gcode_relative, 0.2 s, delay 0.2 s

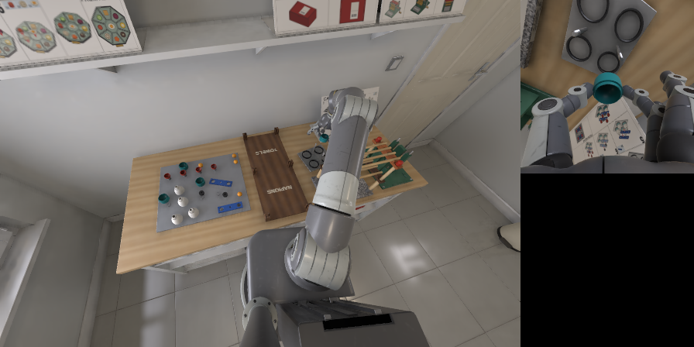R 747 -309 146, 10 -10 -99, 72 70 0, 46, tips 0 -35 176, 30 95 176, 0 34 178, -30 97 176. Base. Head -5 57. Camera 10 151 922, 54 -4 -84, -8 -100 0

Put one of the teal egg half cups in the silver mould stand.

G91 G1 X0.6 Y0.4 Z-17.1 A0.0 B0.0 C0.0 S31.0
